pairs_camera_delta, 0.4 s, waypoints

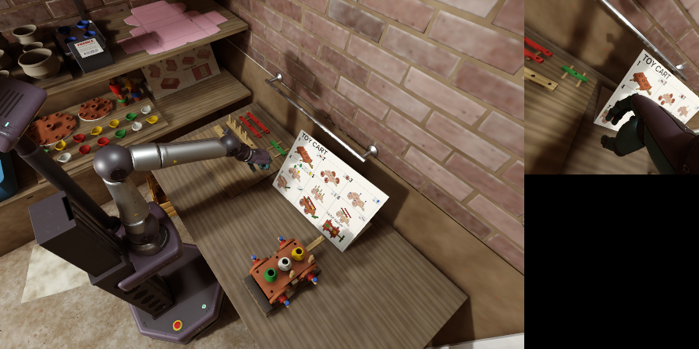R -12 -30 1135, 2 58 81, 90 -37 24, 26, tips 15 26 125, 24 67 126, 6 67 125, -10 40 66, -21 39 59. Base. Camera 1865, -1 -59 -81

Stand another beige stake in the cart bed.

position x=-38 y=-112 z=+110 rotation rx=-0.1 ry=+0.2 rz=+0.5 thumb thumb_x=+0 thumb_y=+0 thumb_z=+0 index index_x=+0 index_y=+0 index_z=+0 middle middle_x=+0 middle_y=+0 middle_z=+0 ring ring_x=+0 ring_y=+0 ring_z=+0 little little_x=+0 little_y=+0 little_z=+0 | base forward=+0 left=+0 turn_left=+0.0
